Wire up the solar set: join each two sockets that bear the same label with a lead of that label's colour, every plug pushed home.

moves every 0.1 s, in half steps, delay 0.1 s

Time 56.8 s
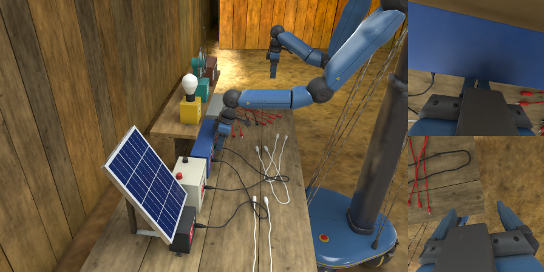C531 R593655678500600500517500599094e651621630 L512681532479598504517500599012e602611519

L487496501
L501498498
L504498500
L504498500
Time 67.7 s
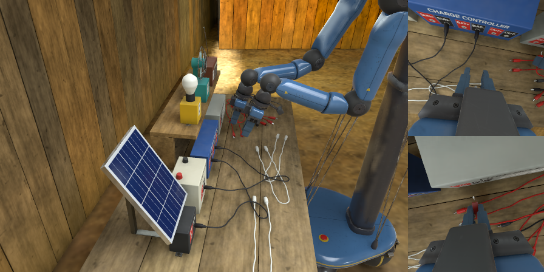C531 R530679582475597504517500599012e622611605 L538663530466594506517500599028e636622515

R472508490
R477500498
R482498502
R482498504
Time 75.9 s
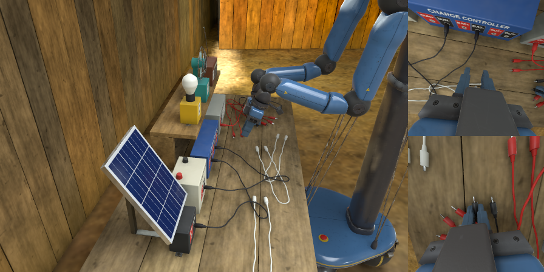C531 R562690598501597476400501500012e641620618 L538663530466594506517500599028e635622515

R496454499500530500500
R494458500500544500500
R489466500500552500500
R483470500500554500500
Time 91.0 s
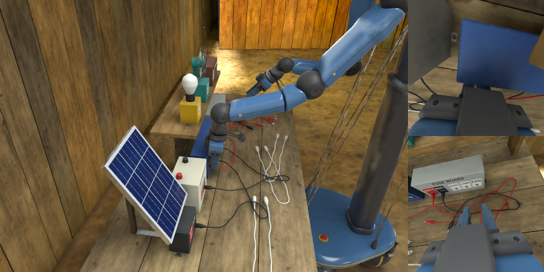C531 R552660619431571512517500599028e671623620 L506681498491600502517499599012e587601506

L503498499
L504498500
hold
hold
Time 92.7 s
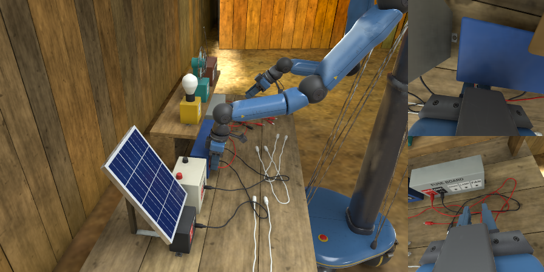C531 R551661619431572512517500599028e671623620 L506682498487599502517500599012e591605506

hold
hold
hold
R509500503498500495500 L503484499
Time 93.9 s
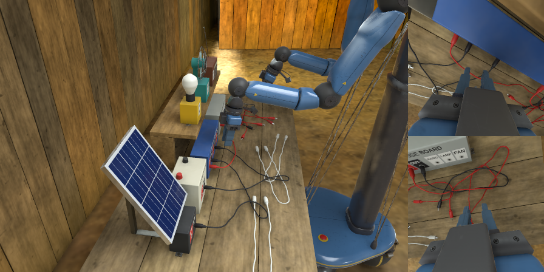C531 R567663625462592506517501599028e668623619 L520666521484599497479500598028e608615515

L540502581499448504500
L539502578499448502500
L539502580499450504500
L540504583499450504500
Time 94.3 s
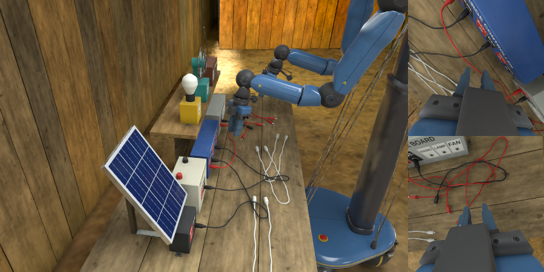C531 R569662626466594505517501599028e667623619 L529667539484598489443500582028e614617522

L539504585499448504500
R500500500 L542508588497448501500
L546514594497450501500
L540528581497456501500
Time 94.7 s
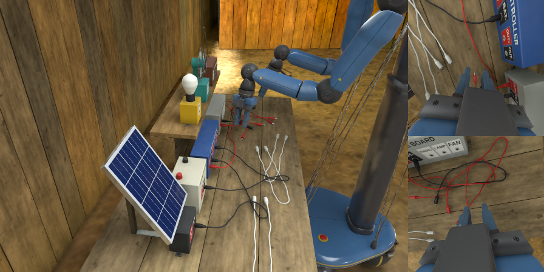C531 R569663626466594505517501599028e667623619 L538668559488597481416500554028e615616529

L527544555499468502500
L515542529500482500500
L505528510500492500500
L499514502502498501500
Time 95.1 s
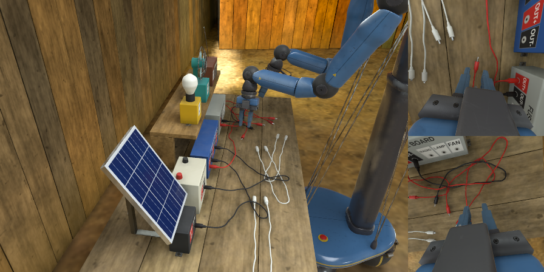C531 R569663626466594505517501599028e667623619 L543677569491597477406500535028e613614536

L501506498
hold
hold
hold
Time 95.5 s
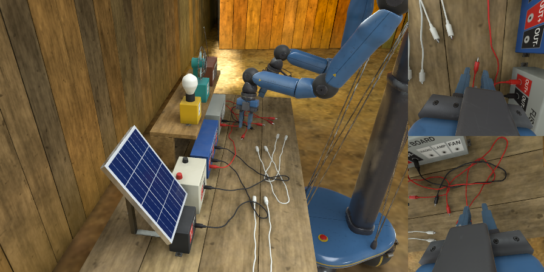C531 R569663626466594505517501599028e667623619 L543678569491597477406499535028e613614536

L498516499
L497534497
L497540497501500498500
L497540497
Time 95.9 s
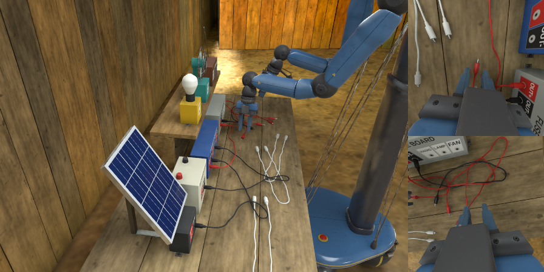C531 R569663626466594505517501599028e667623619 L543683569491597477406500535028e613614536

L499532497500502500500
L500520500
L502510501
hold
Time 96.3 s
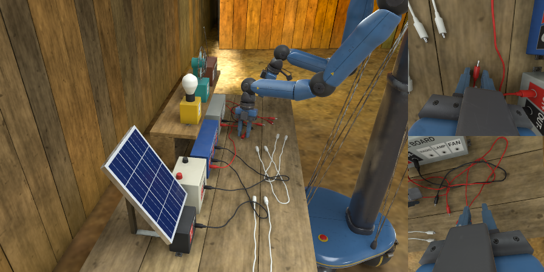C531 R569663626466594505517501599028e667623619 L543689569492597477407500536028e611613537

L500500500
L500498500500500500472
hold
L500500500
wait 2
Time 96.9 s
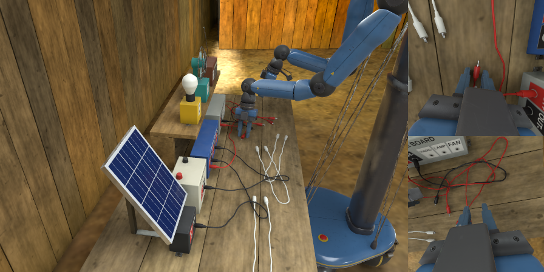C531 R569663626466594505517501599028e667623619 L543690569492597477407500536028e611613537

hold
hold
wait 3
L500474500500504500500
L501448498500512500500
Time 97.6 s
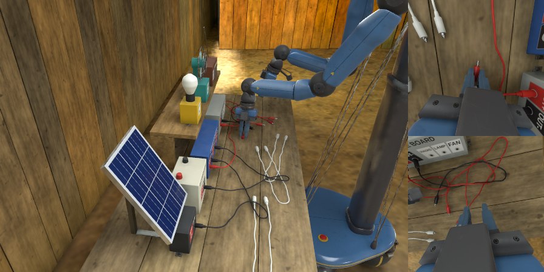C531 R569663626466594505517501599028e667623619 L543690569492597477407500536012e611613537

L498432493500528500500
L497426484500544500500
L498434470500552500500
L499450457498554499500
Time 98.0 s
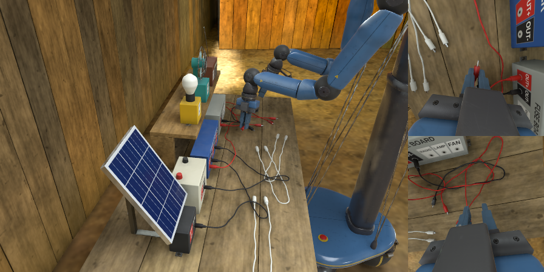C531 R569663626466594505517501599028e667623619 L542676567487597480416500554012e616616533

L497466450498552499500
L499478446500552500500
L500486442500554500500
L501492441500554500500
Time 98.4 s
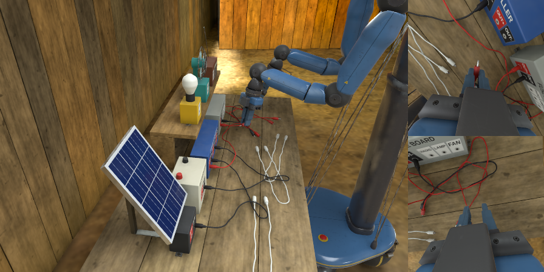C531 R569663626466594505517501599028e667623619 L542667556480597487445500583012e623619525

L499496440500554500500
L499498438497554501500
L501500434497552501500
L500500432500550500500
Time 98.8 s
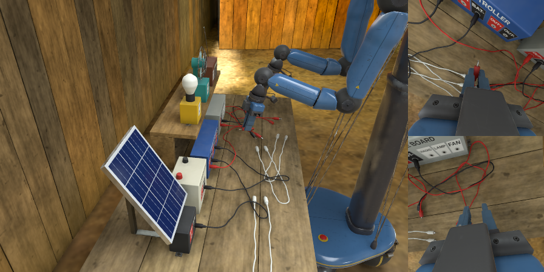C531 R569663626466594505517501599028e667623619 L542666543476597496484500599012e630621518

L501500439500542500500
L501500451498530499500
L502500473498516499500
hold
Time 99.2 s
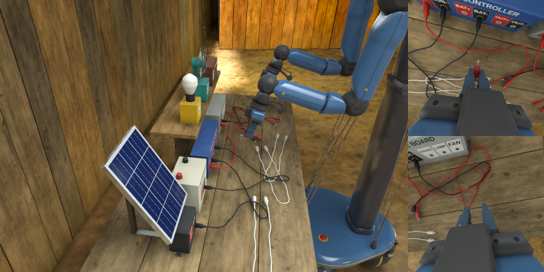C531 R569663626466594505517501599028e667623619 L542666529476597504515500599012e634622515

L500500500
hold
hold
B500501500
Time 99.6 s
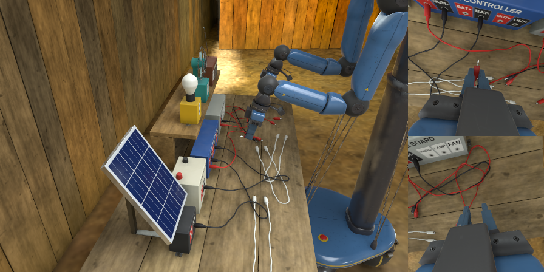C531 R569663626466594505517501599028e667623619 L542666528476597504517500599012e634622515

B500505500
B500511500
B500517500
B500523500
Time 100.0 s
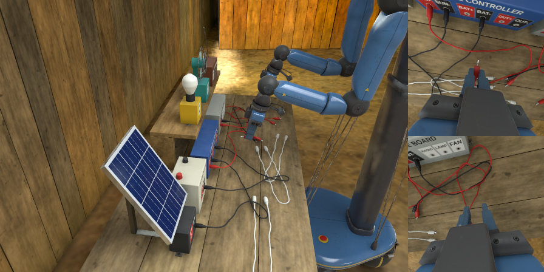C531 R569663625466594505517501599028e667623617 L542666527476597504517500599012e634622512

B499530500
B499535500
B499540500
B499544500
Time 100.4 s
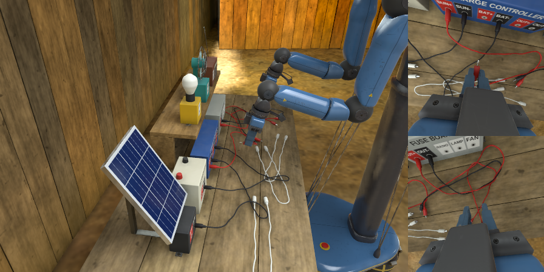C531 R567663612466594505517501599028e665623604 L540666514476597504517500599012e632622500

B499548500
B500551499
B500554499
B499556500
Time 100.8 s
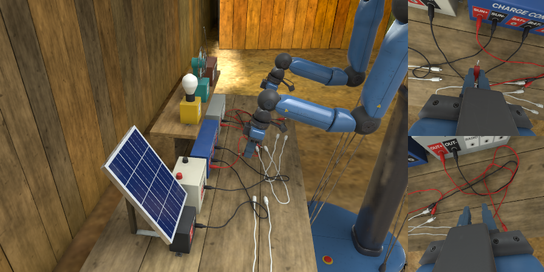C531 R564663591466594505517501599028e662623583 L537666493476597504517500599012e628622479

B499558500
B499559500
B499558500
B499557500
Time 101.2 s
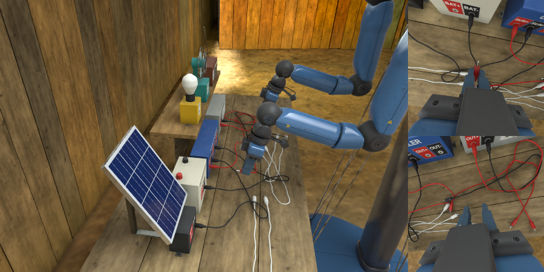C531 R560663565466594505517501599028e658623558 L532666467476597504517500599012e624622453

B499557500
B499555500
B499552500
B499549500
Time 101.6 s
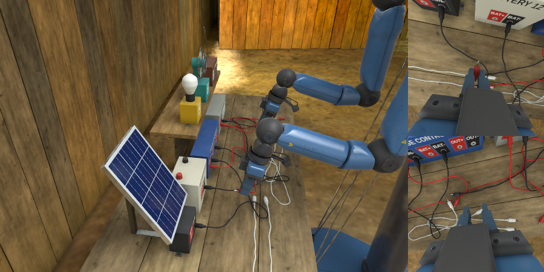C531 R556663540466594505517501599028e654623533 L528666442476597504517500599012e620622428

B499546500
B499541500
B499536500
B500531500
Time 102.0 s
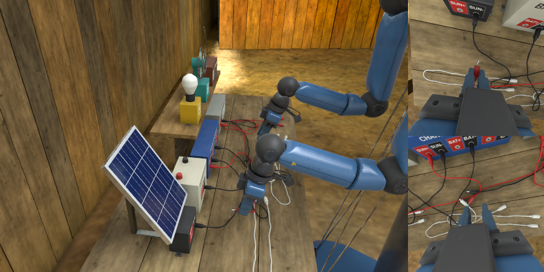C531 R552662519466594505517500599028e651623512 L525666421476597504517500599012e617622408

B500526500
B500520500
B500513500
B500507500
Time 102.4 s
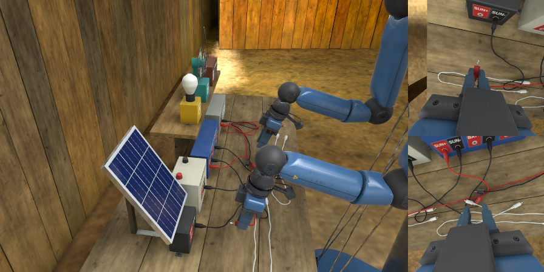C531 R550663507466594505517500599028e649623500 L523666409477597504517500599012e615622396

hold
hold
hold
hold
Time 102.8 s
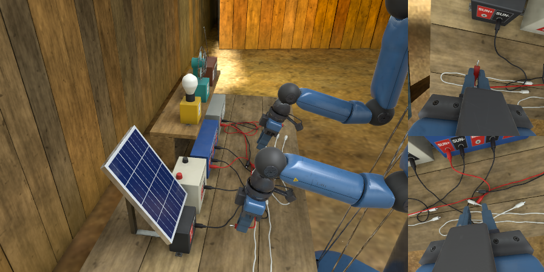C531 R550663506466594505517501599028e648623499 L523666408476597504517500599012e615622394

hold
L483508489
L464516482
L445524475
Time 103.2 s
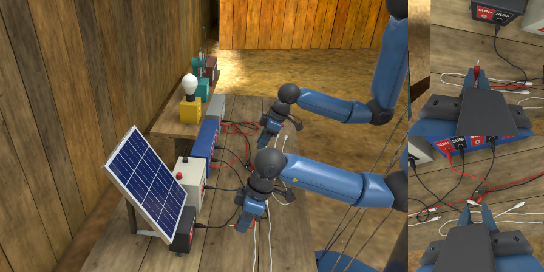C531 R550663506466594505517501599028e648623499 L521667407476597504517500599012e614622394

L434528471
L438526473
L450520475
L469512484
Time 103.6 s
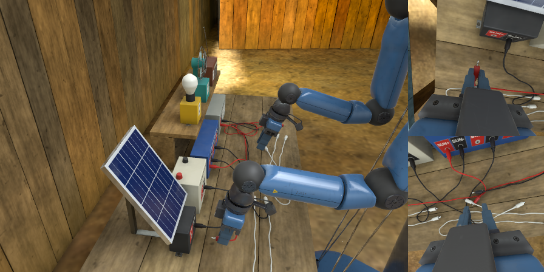C531 R550663506466594505517501599028e648623498 L508673402477597504517500599012e602620394

L486506493
L494502498
L498498499
hold
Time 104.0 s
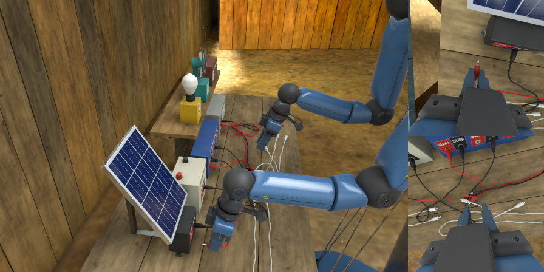C531 R550663506466594505517501599028e648623498 L504675399476597504517500599012e597618394

hold
hold
L495510519
L490520539
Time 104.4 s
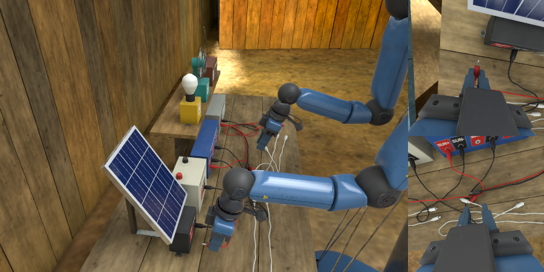C531 R550663506466594505517501599028e648623499 L503675400476597504517500599012e597618394

L486524550
L481524551500498500500
L478516537
L477508521
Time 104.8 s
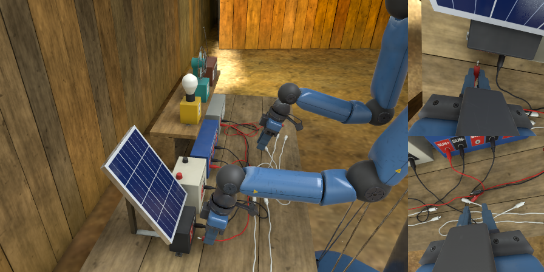C531 R550663506466594505517501599028e648623498 L500681410477597504516500599012e593617397

L479502509
L482498504
L482498502
L480498503
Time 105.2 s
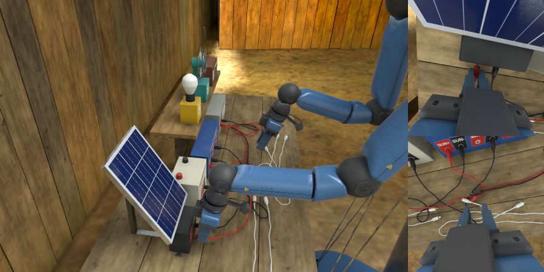C531 R550663506466594505517501599028e648623499 L495681412477597504516500599012e588614398

hold
L491498501
hold
hold
L482496502
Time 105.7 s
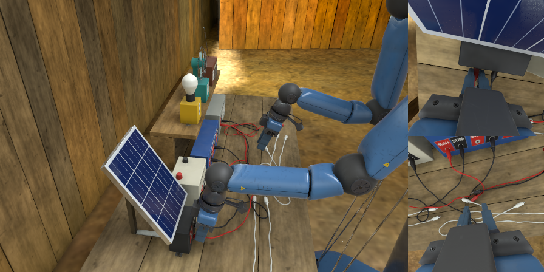C531 R550662506466594505517501599028e648623499 L494681413478597504516500599012e585613399

L473494503
L466492505
L462492505
L466492505
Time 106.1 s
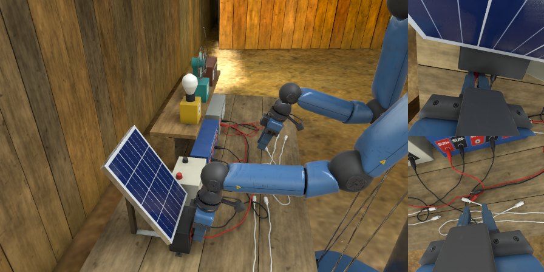C531 R551662506466594505517501599028e648623498 L492681413480598503516500599012e582611399

L471494504
L487496501
L501498498
L504498500
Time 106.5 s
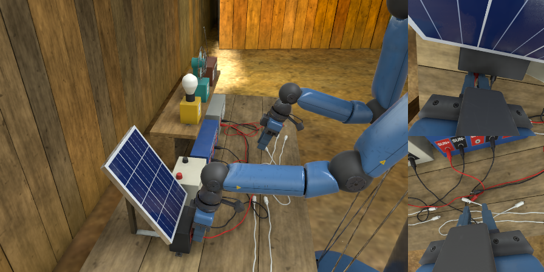C531 R550662506466594505517501599028e648623498 L492681413478598504516500599012e582611399

hold
hold
hold
L502498501500500500500 B500500500
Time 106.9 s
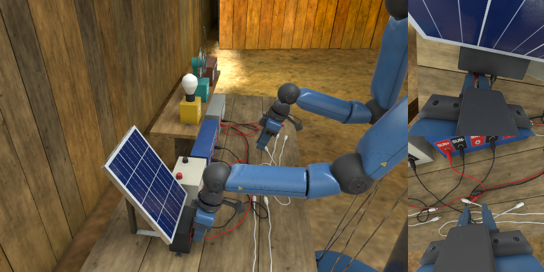C531 R550663506466594505517501599028e648623499 L492681413477597504516500599012e584612399

hold
hold
hold
hold
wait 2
